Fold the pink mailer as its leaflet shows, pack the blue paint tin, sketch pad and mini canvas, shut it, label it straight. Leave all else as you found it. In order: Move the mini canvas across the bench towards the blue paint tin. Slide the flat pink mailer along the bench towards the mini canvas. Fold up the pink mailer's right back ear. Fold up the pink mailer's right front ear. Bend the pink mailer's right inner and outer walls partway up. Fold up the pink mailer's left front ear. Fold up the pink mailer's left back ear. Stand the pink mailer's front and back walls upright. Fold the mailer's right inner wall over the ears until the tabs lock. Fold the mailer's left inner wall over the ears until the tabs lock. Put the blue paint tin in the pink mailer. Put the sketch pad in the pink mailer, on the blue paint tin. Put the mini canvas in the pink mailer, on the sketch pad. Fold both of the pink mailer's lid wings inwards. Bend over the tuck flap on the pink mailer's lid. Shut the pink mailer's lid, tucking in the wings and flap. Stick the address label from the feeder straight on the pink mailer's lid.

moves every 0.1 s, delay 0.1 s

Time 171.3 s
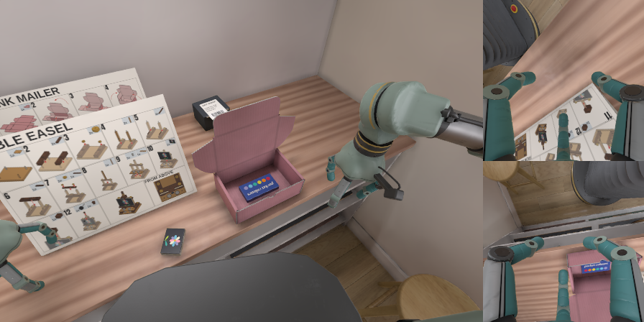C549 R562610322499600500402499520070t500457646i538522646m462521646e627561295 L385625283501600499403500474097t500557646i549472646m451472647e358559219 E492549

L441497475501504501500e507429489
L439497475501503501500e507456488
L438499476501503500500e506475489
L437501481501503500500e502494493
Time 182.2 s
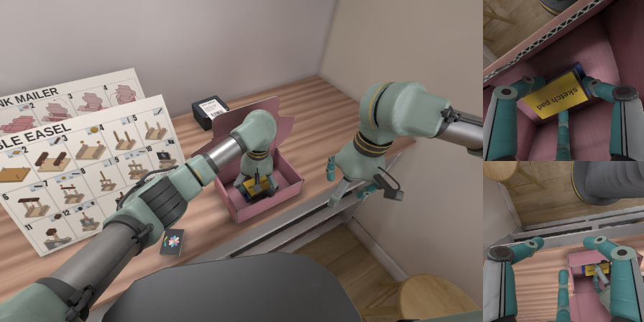C549 R562610322499600500402499520070t500457646i538522646m462521646e626560294 L512644349500600500412500453066t500542646i536479646m465479647e461592301 E492549

Lt500505500i504497500m495497500
Lt500509500i509495500m490494500
Lt500508500i508495500
Lm494497500
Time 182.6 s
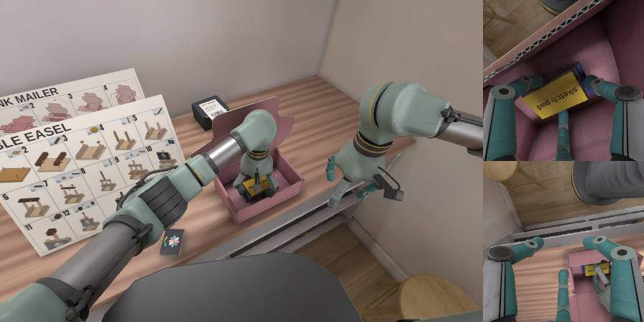C549 R562610322499600500402499520070t500457646i538522646m462521646e626560294 L512644349500600500412500453078t500548646i540477646m460476647e461592301 E492549

hold
hold
L499497498
L499490498
L499474499
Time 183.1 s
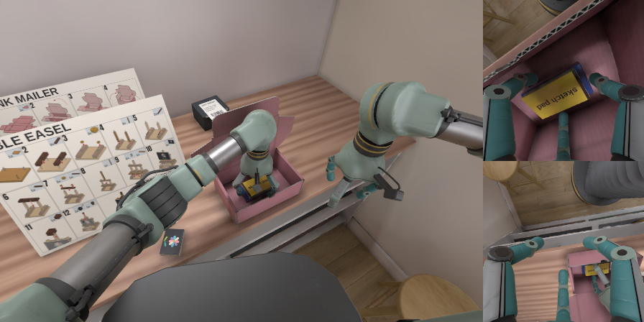C549 R562610322499600500402499520070t500457646i538522646m462521646e626560294 L512643349500600500412500453090t500553646i546473646m454474647e461592301 E492549

L498458499
L498450498500499500500
L493454494500496500500
L481470485500490500500e468480511
